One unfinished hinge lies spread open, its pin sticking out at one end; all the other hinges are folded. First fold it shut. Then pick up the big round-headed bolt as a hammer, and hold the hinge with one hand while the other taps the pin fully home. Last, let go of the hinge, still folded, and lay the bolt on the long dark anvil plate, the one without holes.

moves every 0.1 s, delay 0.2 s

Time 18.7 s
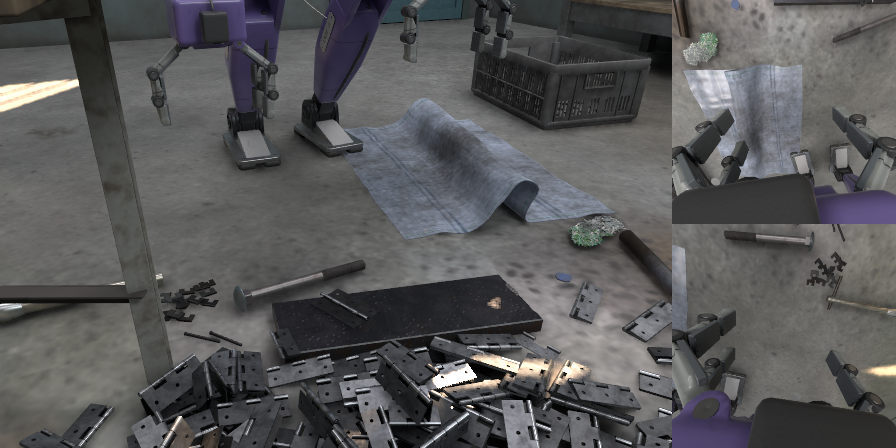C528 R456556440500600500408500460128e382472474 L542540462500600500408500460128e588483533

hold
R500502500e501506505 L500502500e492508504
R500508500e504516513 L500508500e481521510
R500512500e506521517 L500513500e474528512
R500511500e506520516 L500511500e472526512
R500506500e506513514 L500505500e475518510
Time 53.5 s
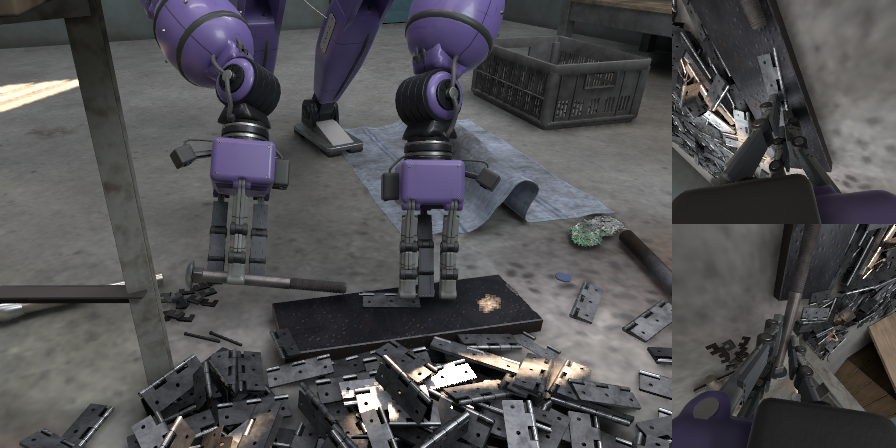C528 R465594398496580441518442420015e422502492 L529601400499589455500545589002e549482480

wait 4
R500499500
hold
hold
hold
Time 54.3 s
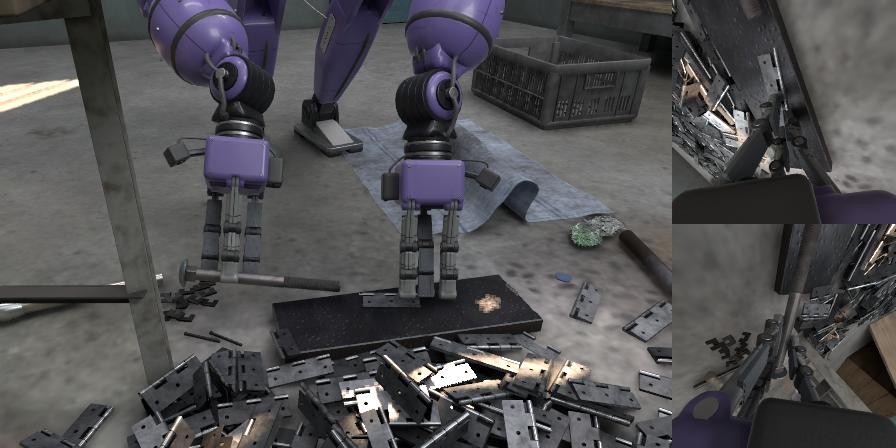C528 R465593398496580441518442420015e422502492 L529601400499589455500545589002e549482480

L499506501
L499510502
L499514504
L499516505
L500503500500500500505
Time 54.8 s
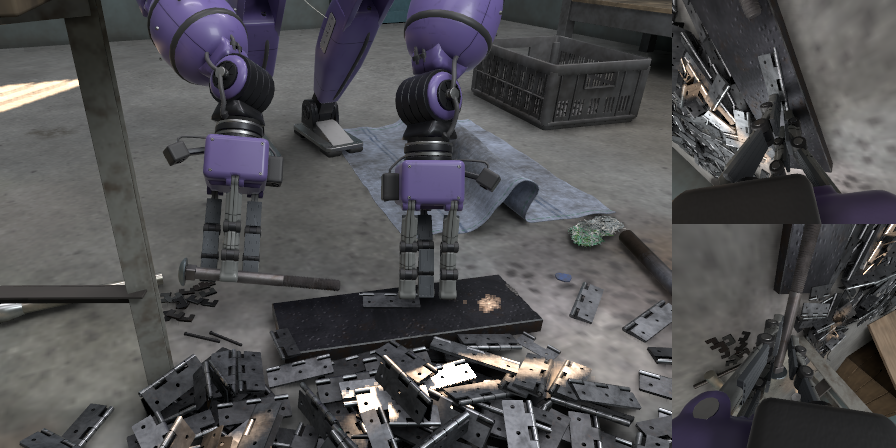C528 R465593398496580440518442421015e422502492 L529602400499589455499545589000e547483479

hold
L500504499500500500500
hold
L499504501
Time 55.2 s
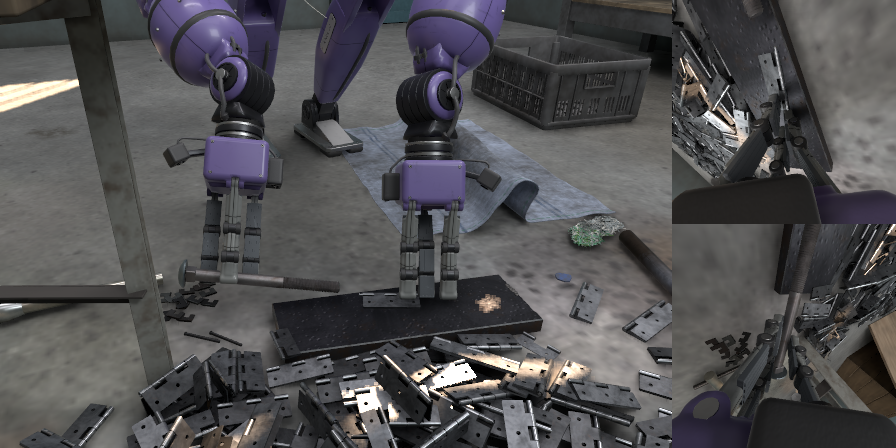C528 R465593398496580440518442421015e422502492 L529601400499590456499544590000e548482479

hold
R502506501500501499500
R503513502501502498500
R502511502
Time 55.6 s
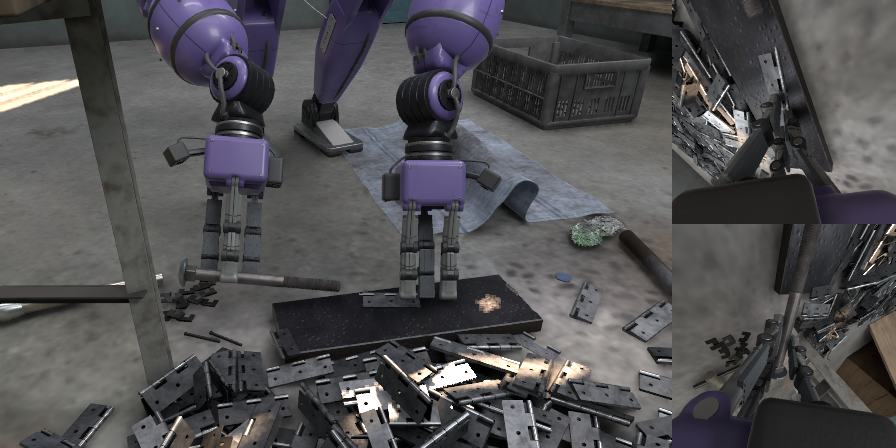C528 R465595398496580441517442420015e423502492 L529601400499590456499544590000e548482479

R500503501500500499500
R480500499
R463499496
R509501501
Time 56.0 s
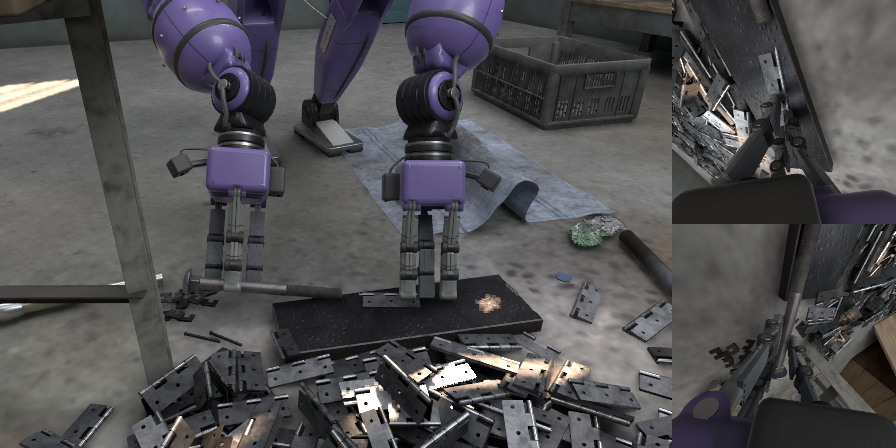C528 R462597398496581441515442420015e423502492 L529601400499590456499544590000e548482479

R576502508
R550498505
R471496498 L499504501
R450498496
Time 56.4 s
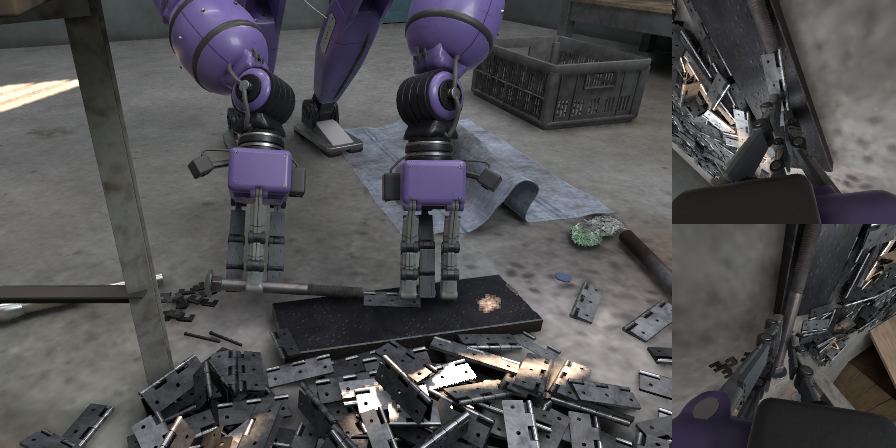C528 R475597399496580441515442420015e431503491 L530601400500590456500544590000e548482479

R480497498 L498503502
R499498499
L499503502
hold
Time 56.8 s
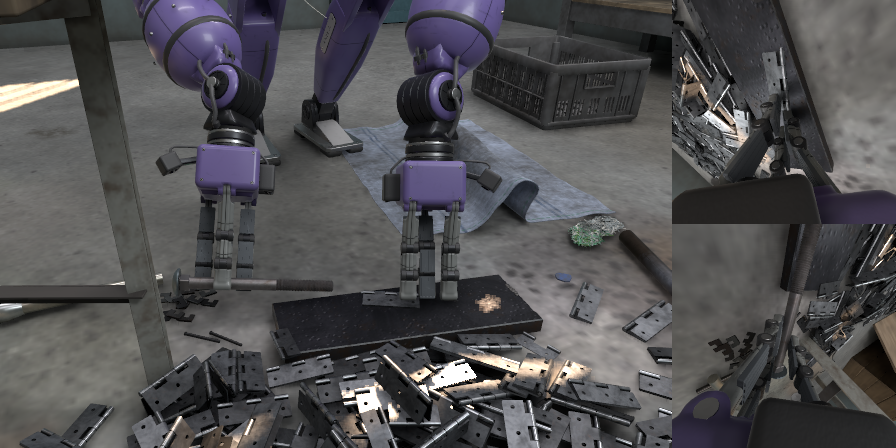C528 R462596398497581441515442420015e422502492 L530602400499589455499545589000e548482479

hold
L499504502500497500506
L498505502500494500500
L498505503500493500500
L498505503501493500500
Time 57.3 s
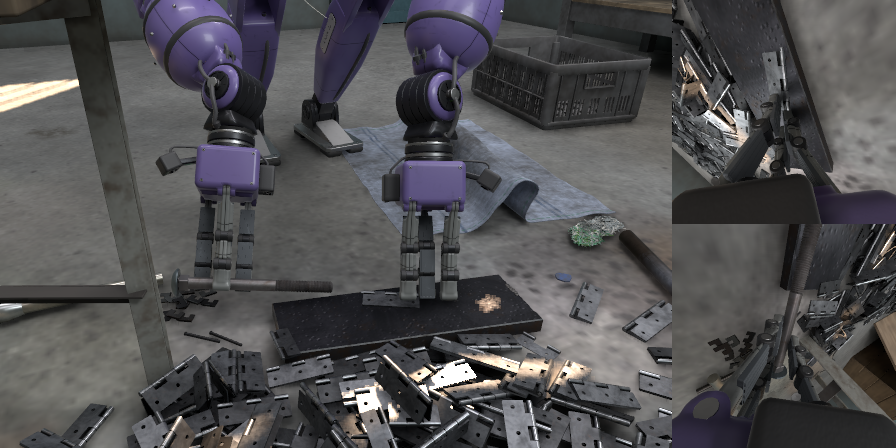C528 R462596398496581441515442420015e422502492 L529602400501589455497545589000e547482479

L498505503501494500500
L498505504501496500500
L499507505
L499509506501499500500
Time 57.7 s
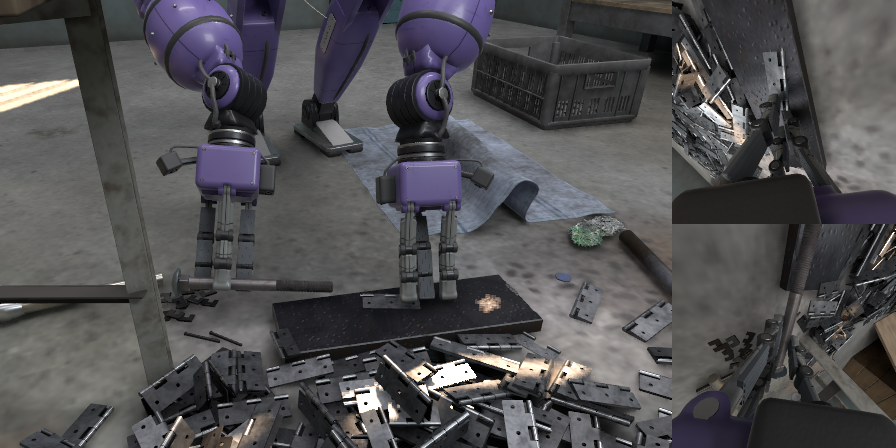C528 R462596398496581441515442420015e422502492 L529602400505589455488545588003e545483479

hold
hold
R508502502500504502500 L499509506
R515504503499507504500
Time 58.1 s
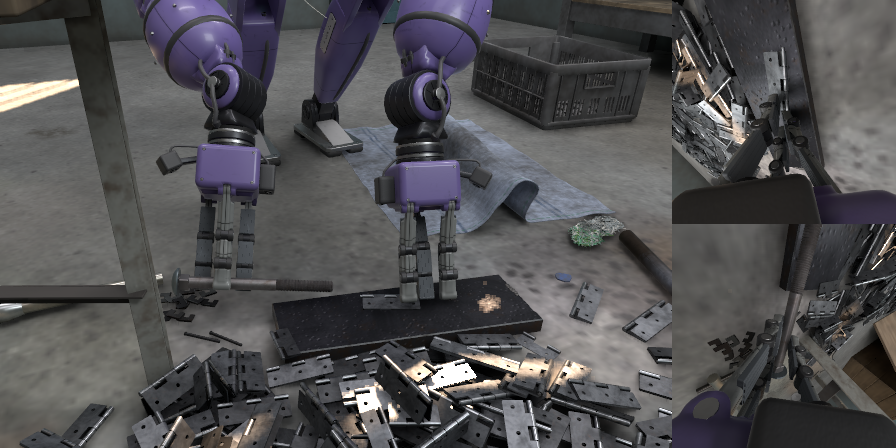C528 R462596398497581441515442420015e422502492 L529602400505589455487546588003e544483480

R513502503
R500501502 L499509506
R476499499
R467499498
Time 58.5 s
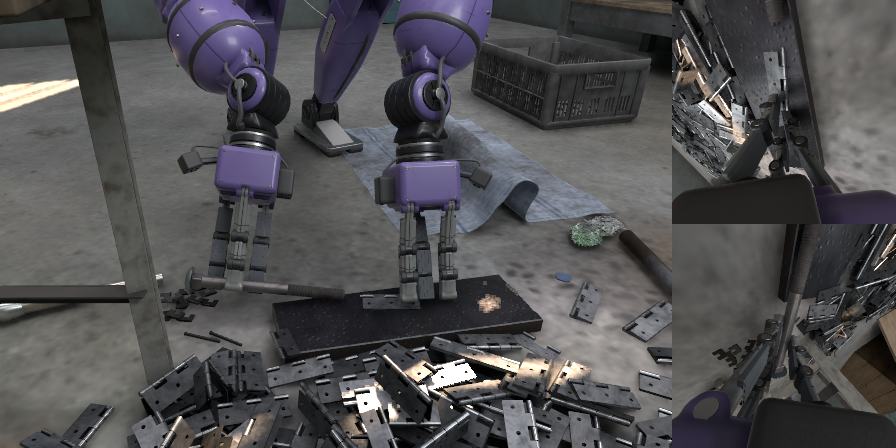C528 R466597399490580441512442420015e429503493 L529602400505589454487546588003e544483480

R522502501
R577503505
R536498502
R466496499 L497509507
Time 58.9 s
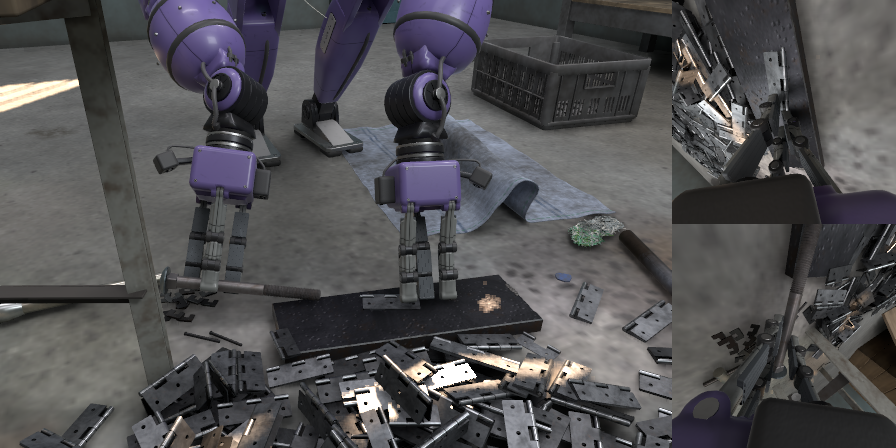C528 R470597399491580440513441420015e435504492 L529602400505589454487546588003e544483480

R453499498
R484498499 L497509506
hold
R500501500 L498509507
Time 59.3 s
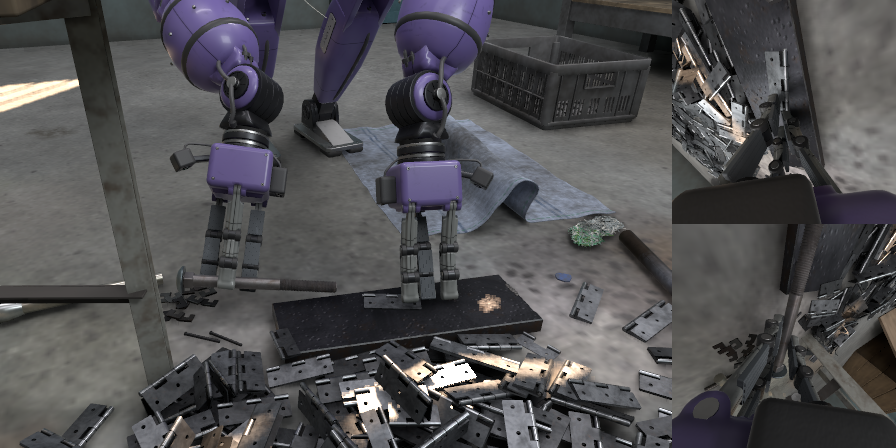C528 R463596399491580440513442420015e426503493 L530602400505589454487546588003e544483480

hold
hold
R509503501500502502500 L497509507
R517505501499503504500
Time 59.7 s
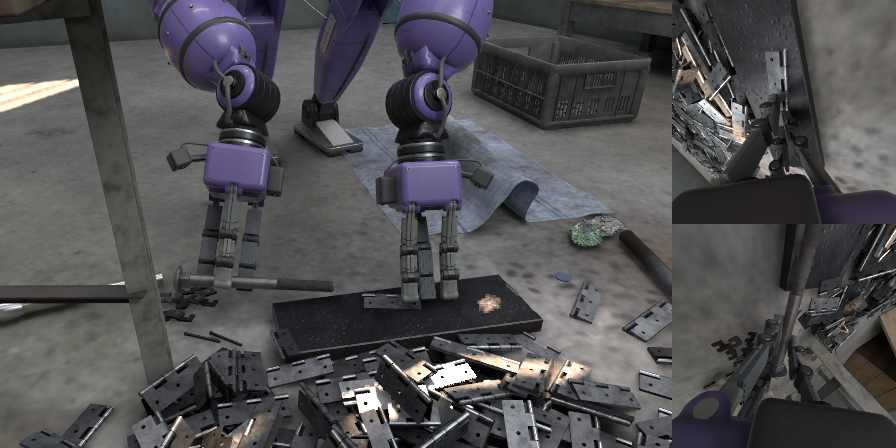C528 R463596399490580441513442420015e427503493 L530602400505589454487546588003e545483480

R514503501
R500501500 L497509507502500500500
R476499499
R467498498
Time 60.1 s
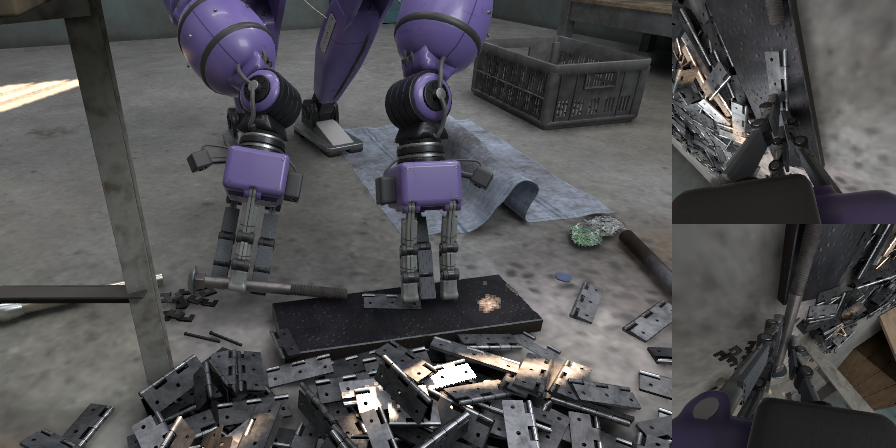C528 R467597399485579440513442420015e433504492 L529602400505589454487546588003e545483480

R522502502
R578503505
R536498502
R465496499 L496509506
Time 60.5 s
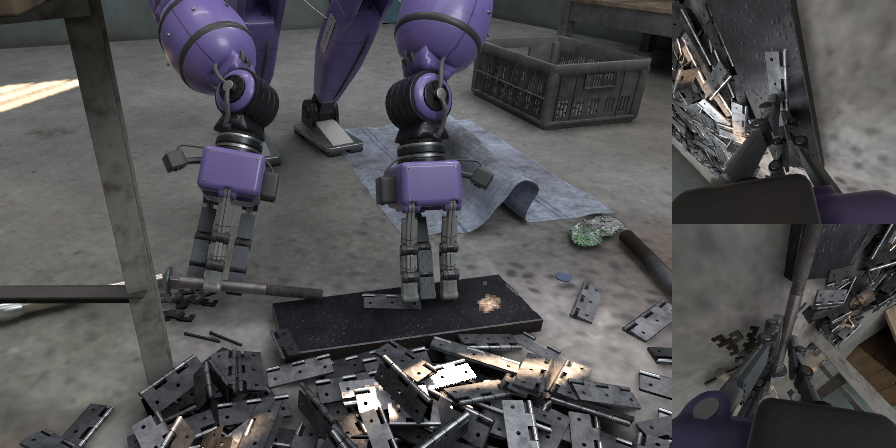C528 R471598399487579440513441420015e439504491 L529602400505589454487546588003e545483480

R452499498
R484499499 L496509507
hold
R501500500 L497509507
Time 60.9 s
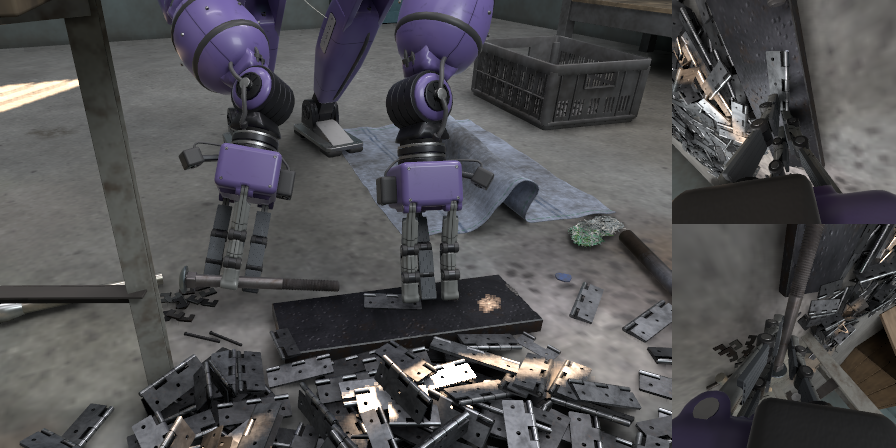C528 R464596399486579440513442420015e430503493 L530602400505589454487546588003e545483480

hold
R500497501
R500494504501500500500
R502493512505499500500
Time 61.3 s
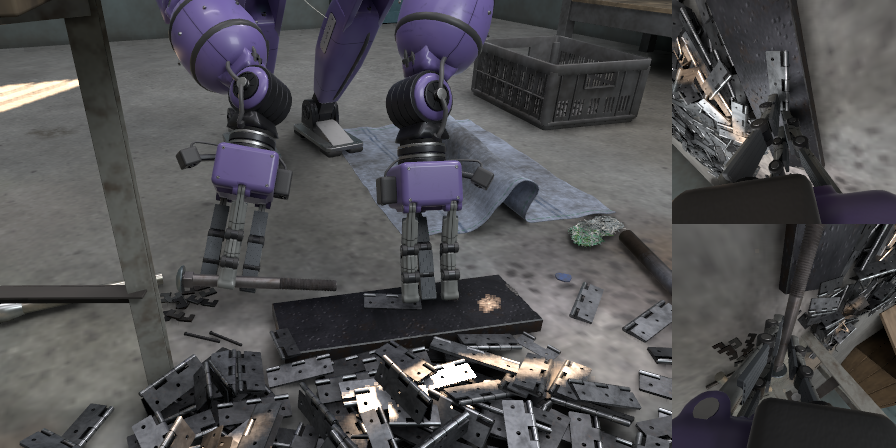C528 R464596399485579440513442420015e430503494 L530602400505589454487546588003e545483480

R507495521510497501500
R513499532517495502500
R519503540524494502500
R521509543526493502500
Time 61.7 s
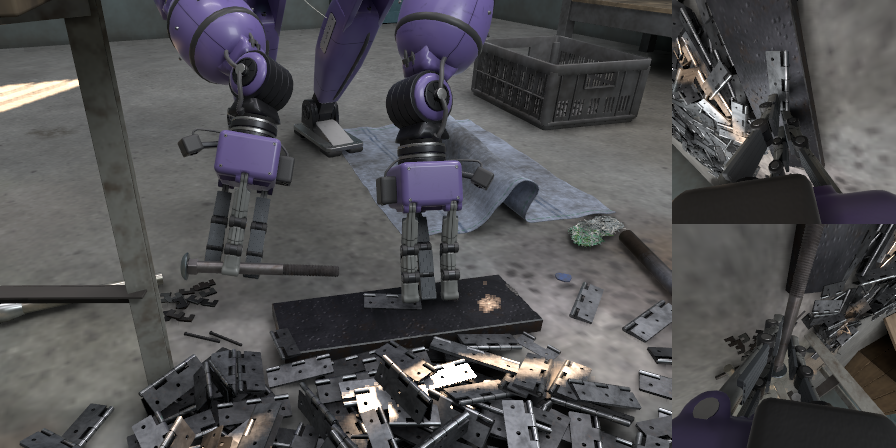C528 R466593406486585449516451414015e427503496 L530602400505589454487546588003e545483480

R519513540524493502500
R513516530518495502500
R509517519511497501500
R504515510
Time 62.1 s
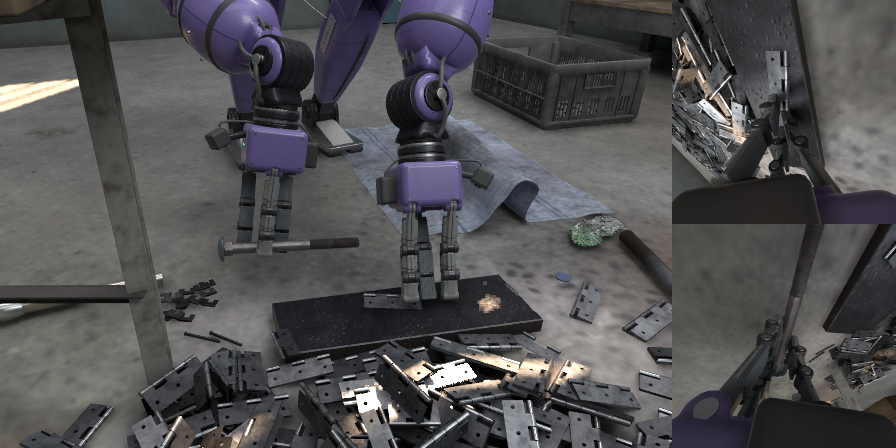C528 R474598424487597480526484405015e431503492 L530602400505589454487546588003e545483480

R502511503502500500500 L497509507
R500507500
R500504500
hold
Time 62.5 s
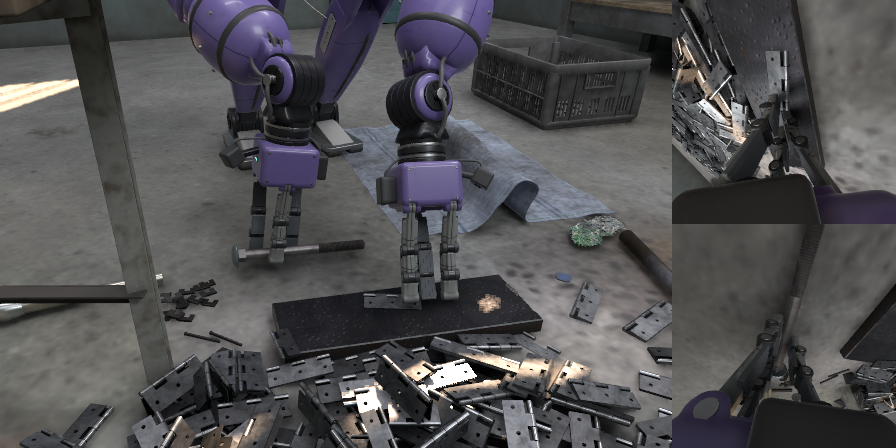C528 R476603427486598487528491404015e434504489 L530602400505589454487546588003e545483480

hold
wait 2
R500501500
R500502500
R500503500
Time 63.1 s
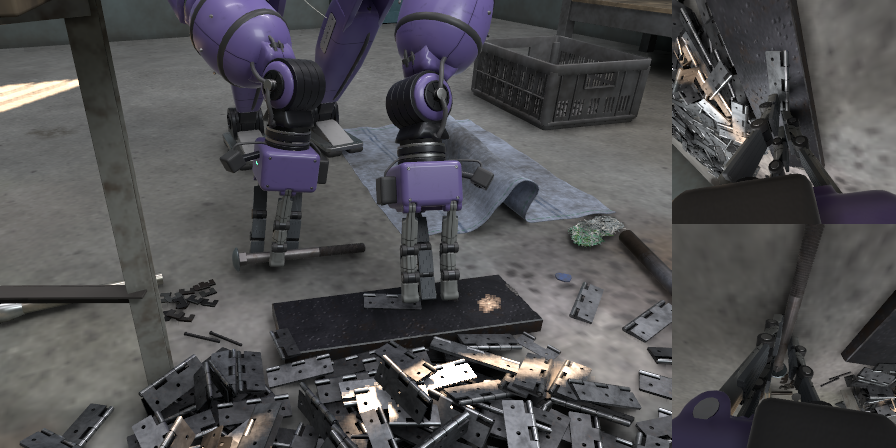C528 R476604427486598487528491404015e434504489 L530602400505589454487546588003e545483480

R500503500
R500500500 L500501500500500500500
hold
hold
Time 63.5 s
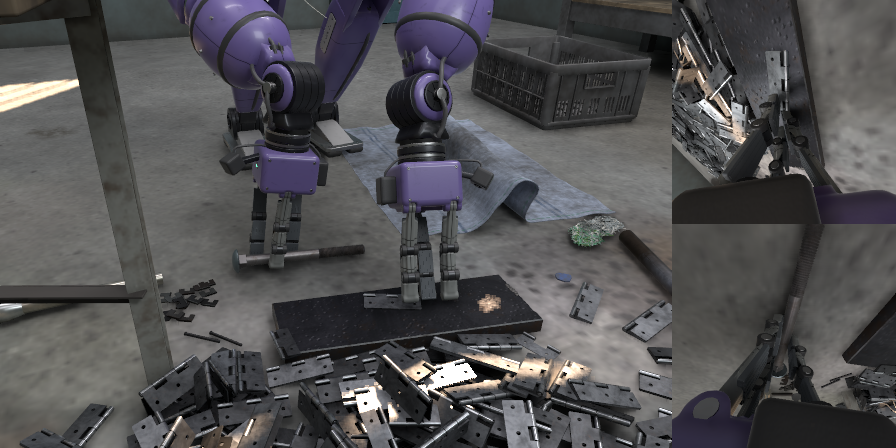C528 R476605427487598488528492404015e434504489 L530602400505589454487547588003e546483480

hold
L500502501
hold
R500501500500500500523
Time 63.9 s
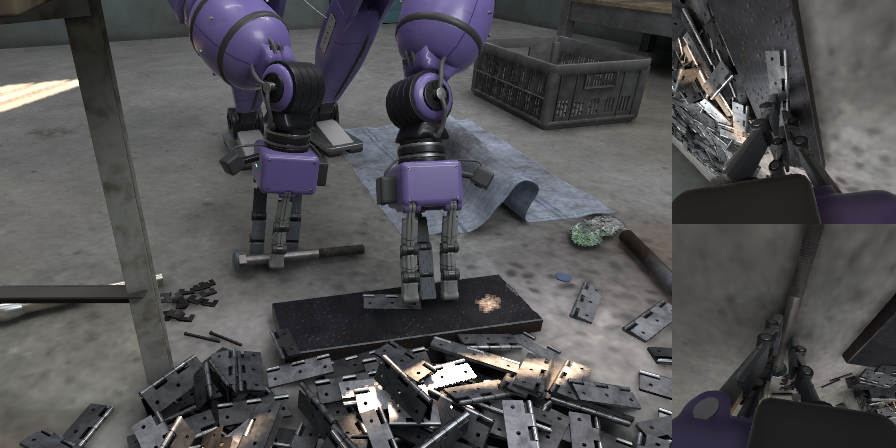C528 R476605427487598487528492404015e434504489 L530602399505588454487547587003e545483480

hold
hold
hold
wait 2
R500501501500500500508
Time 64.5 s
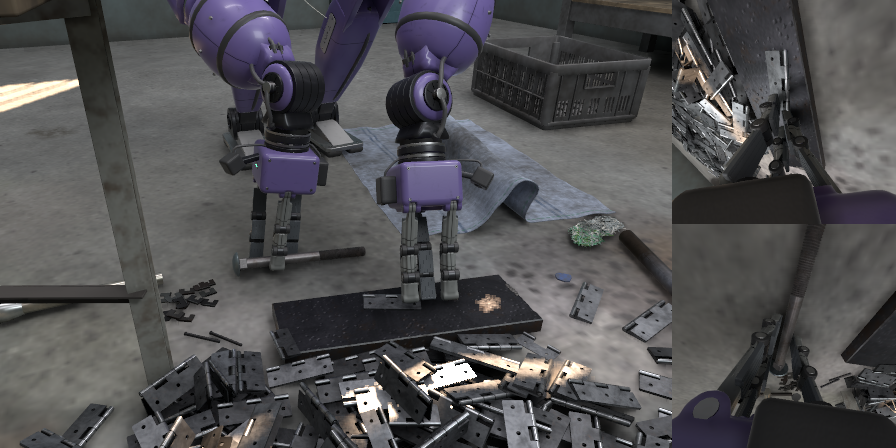C528 R476605427487598487528491404037e434504489 L530602399505588454487547587003e545483480

hold
R500500501
R500493500 L500501500501500500500
R500485500500500501506 L501499499
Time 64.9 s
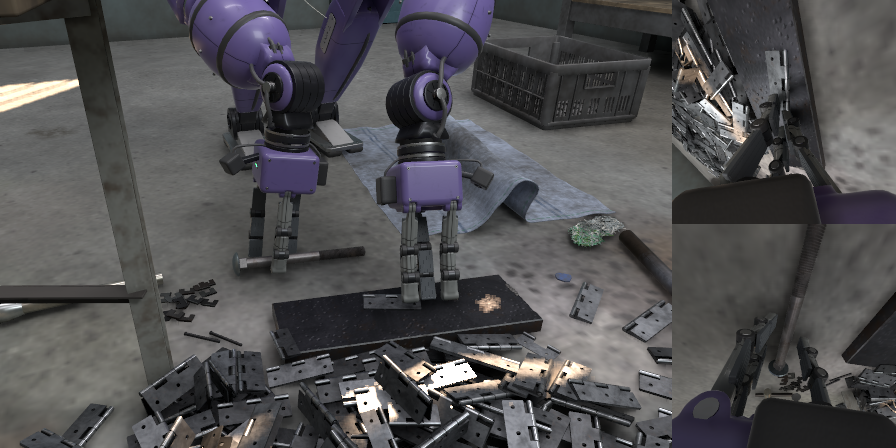C528 R476605427487598487528491404045e434504489 L530602399505588454487547587003e545483480

R497474499 L499499498500502499500
R492465500500500500500 L495500498498504499500
R485467499500502500500 L490501497497507500500
R478476498500505500504 L488502497496509500500
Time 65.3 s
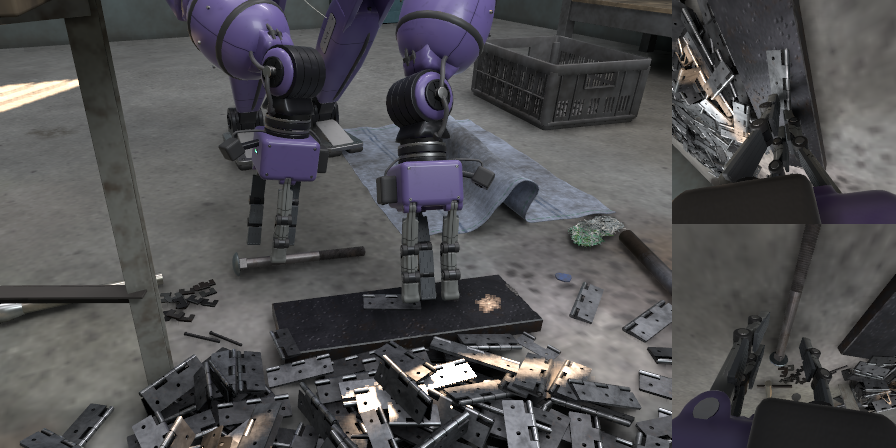C528 R475596427486598487528491404052e429503492 L529601399505588454489547588003e545483480

R475482499501507500500 L486502496494510500500
R474483499501507500500 L485502496494511501500
R474486498500507501500 L485502496494511501500
R473489499500507501504 L486502496494510501500
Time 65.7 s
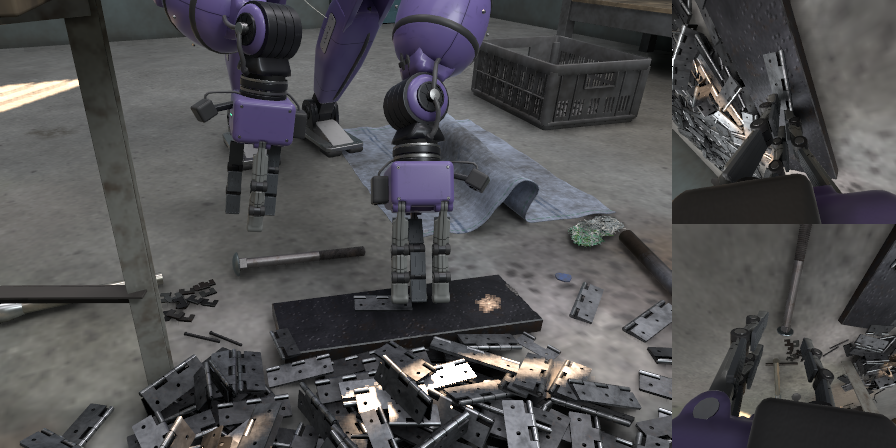C528 R466585427486598488520491402056e420502496 L525601397499585447501553585003e543484481

R472490500500508500500 L487502497496509501500
R471491500500508500500 L489502498498508501500
R469492498500509500500e488496509 L493501498
R464492497500510500500e488496508 L497500499500502500500
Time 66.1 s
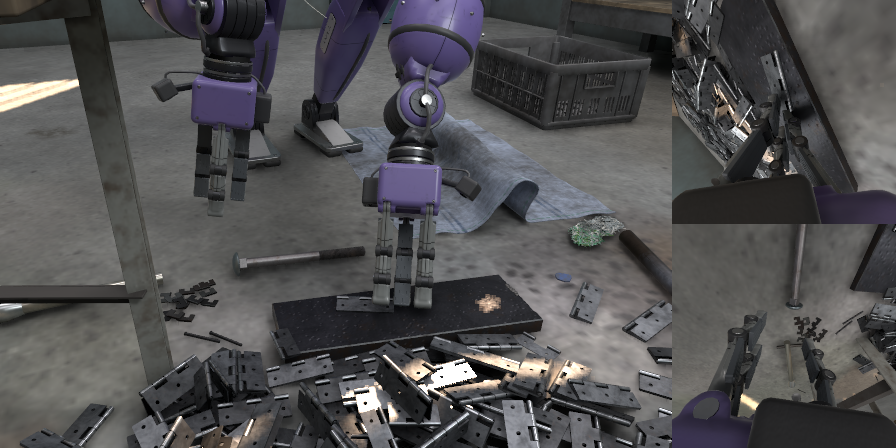C528 R452579427485598490507491401060e413500500 L519602396489581442514559580002e538485482

R469494497500509501500 L499500499
R480496497500506501500
R490499499500503500500
hold
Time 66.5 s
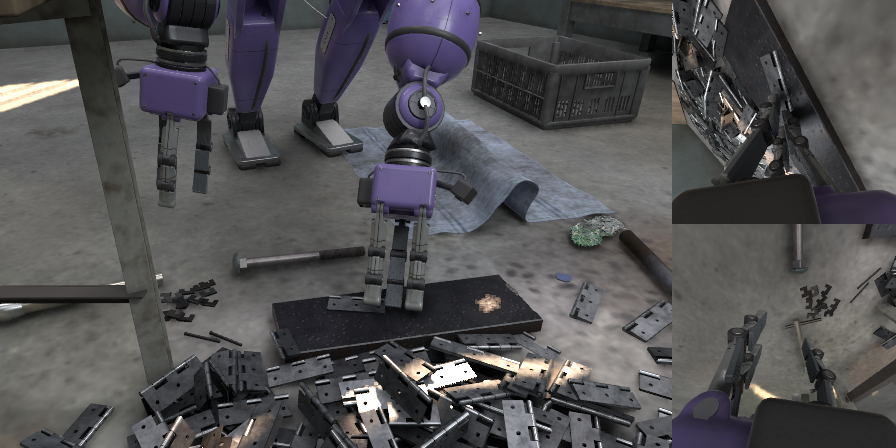C528 R439576426483598492495491401060e409498502 L518602395488581443515559580003e537485481

hold
L501493500500499500517
L500484499500500500500
L495483503501505500500
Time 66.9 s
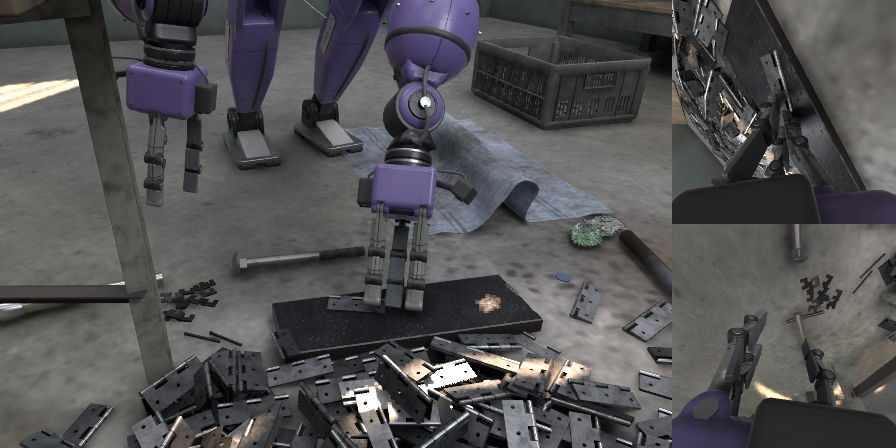C528 R438576426484598492494491401060e409498503 L518601395488581443515558580003e541485481

L486490510503510500500
L487499512504510499500
L490505509503508499500
L495508504502504500500
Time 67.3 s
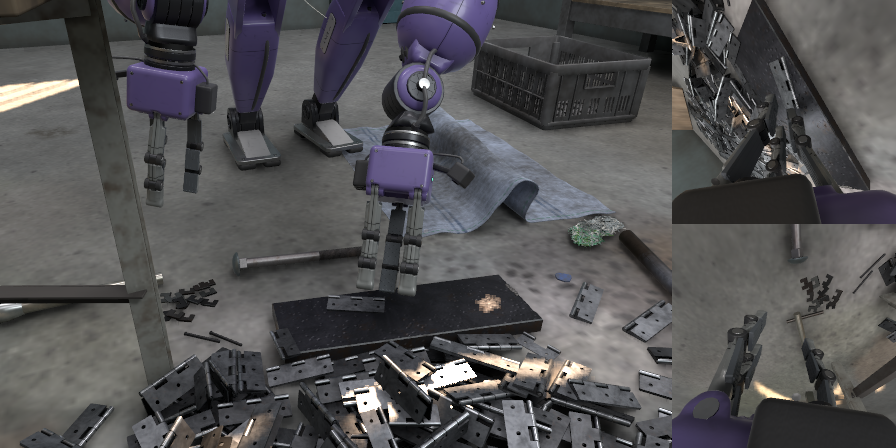C528 R438576426483598492494491401060e409498503 L514596398484583446523556579021e552481479

L499507500
L499504496
L498501493
L498500492
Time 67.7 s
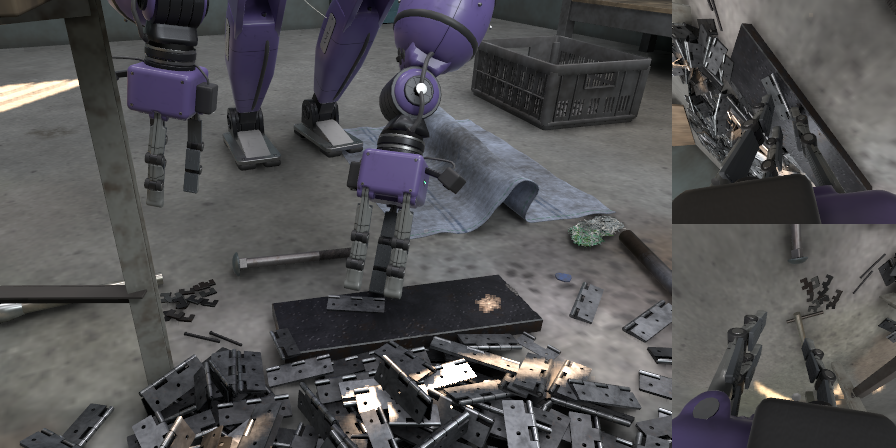C528 R438576426483598492494491401060e409498503 L512599399482584449527554579020e547481477

L499500493
L498501494
L499500494
L499499496
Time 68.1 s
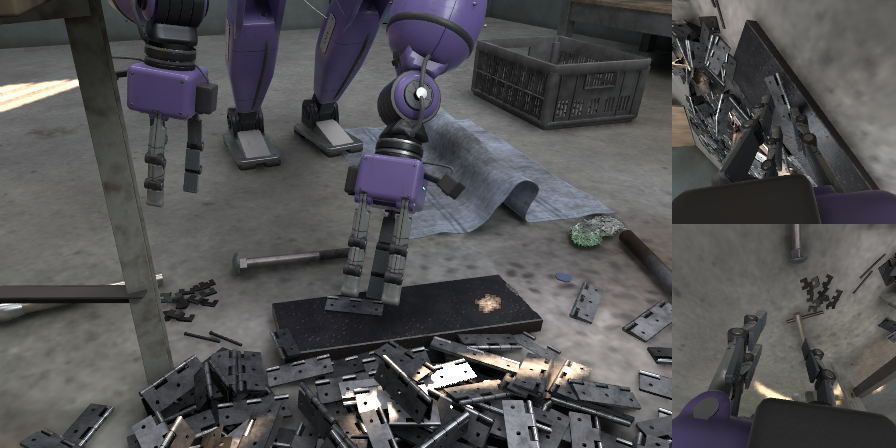C528 R438576426483598492494491401060e409498503 L511599396482584449527554579020e540480475

L500501501
L500502509501500500500
L501494507
L501490499499500500500e522500504
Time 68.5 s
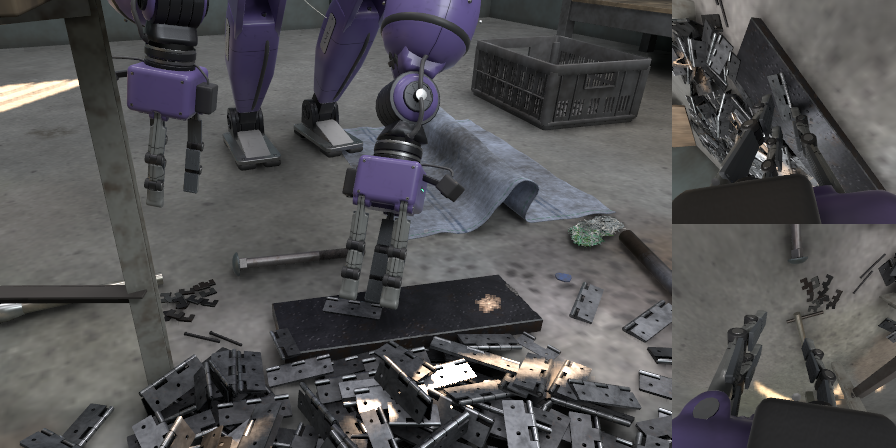C528 R438576426483598492494491401060e409498503 L511599396482584449527554580020e541480475

L501494496e508502504
Le501502502
hold
L499501501500501500500
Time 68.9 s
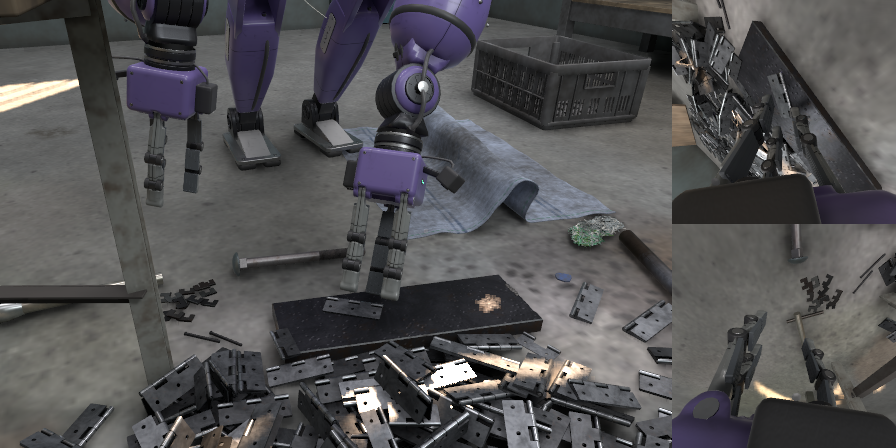C528 R438576426483598492494491401060e409498503 L511597396482584449527554580020e546480476

L500504503500504500500
L500506504499507500500
L501507503
L500507501
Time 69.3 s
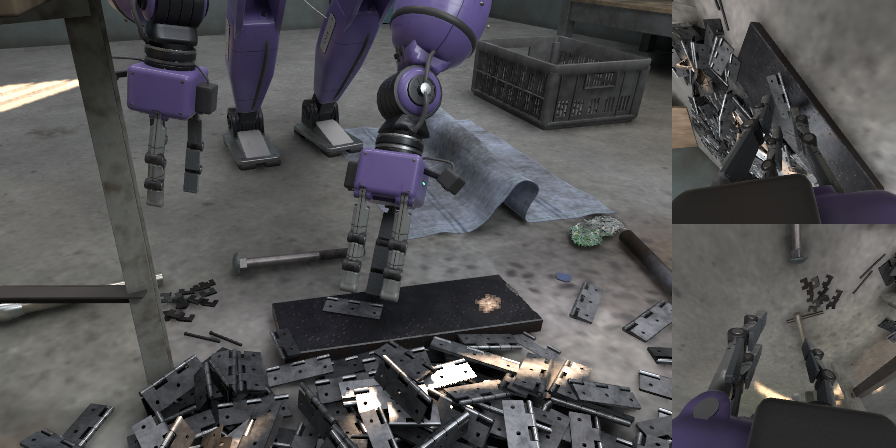C528 R438576426483598492494491401060e409498503 L512598397479584450532555577020e545480476

L499505499501500500500
L499502494500500499500
L500502493e473502502
L498500494500500500500e474505506
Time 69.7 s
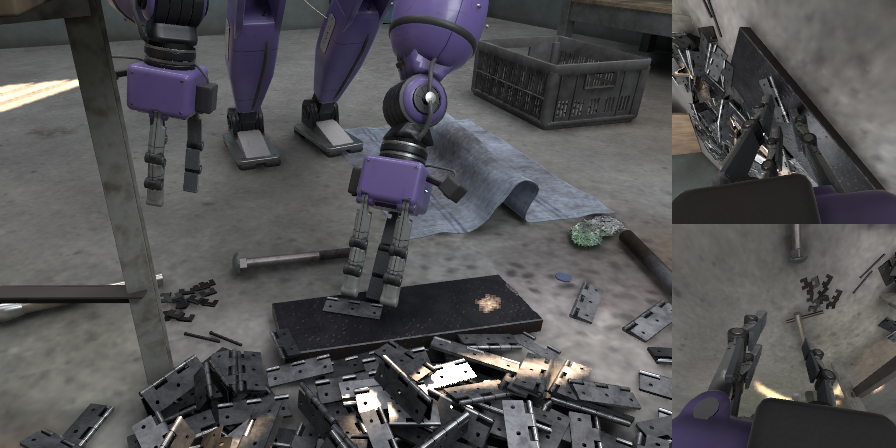C528 R438576426483598492494491401060e409498503 L512600397478584450533554577019e538480475

L497497493e484505506
L500501500e496502503
L507506509501499499500e513497497
R500500500 L503501508
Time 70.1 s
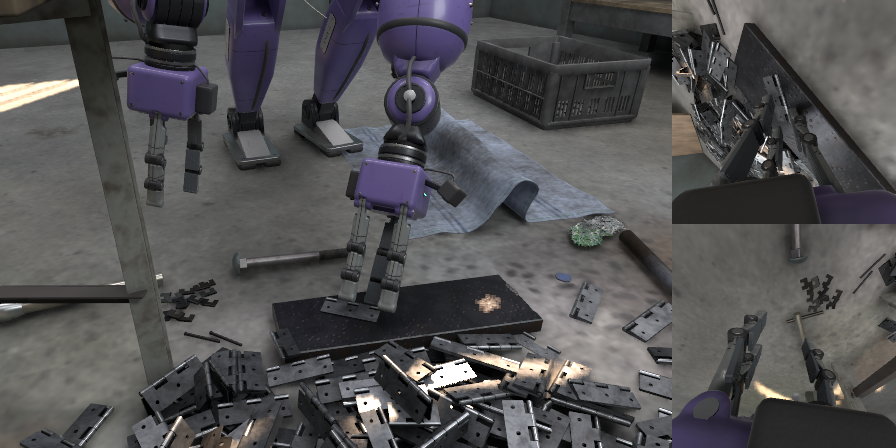C528 R438576426483598492494491401060e409498503 L511600395478584450533555577020e531481476

L497492499499500501500
L496491495499501501500
hold
L499500500
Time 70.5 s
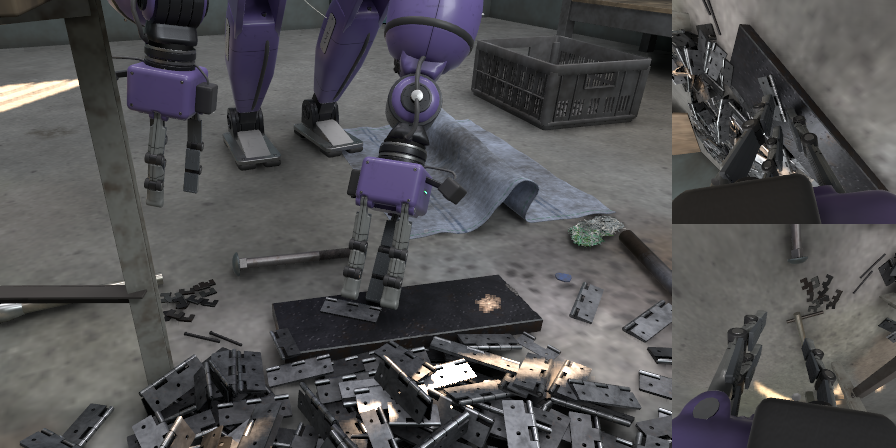C528 R438576426483598492494491401060e409498503 L511599396479584450533555577020e540478473

hold
L500500500500500500509
L501500504
L501495506500500500515
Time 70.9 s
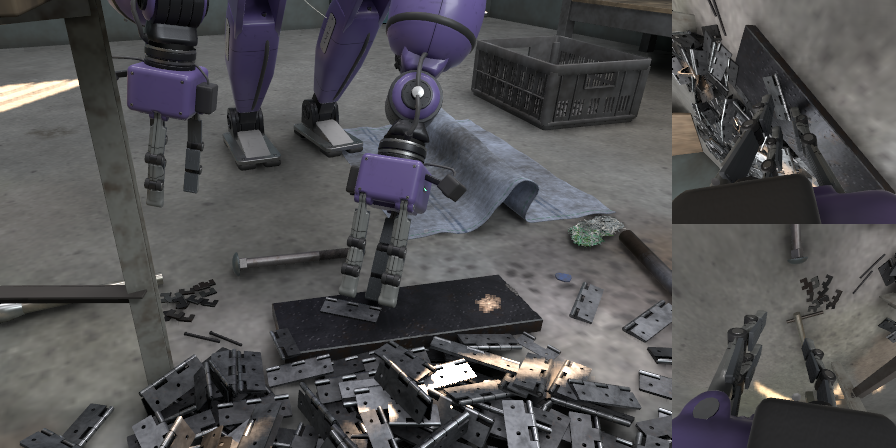C528 R439576426483598492494491401060e409498502 L511599396478584450533555577020e540478473

L497489509501497500500
L493484514502493501518e537498508
L486485523504487502500e530504514
L480488530506480502500
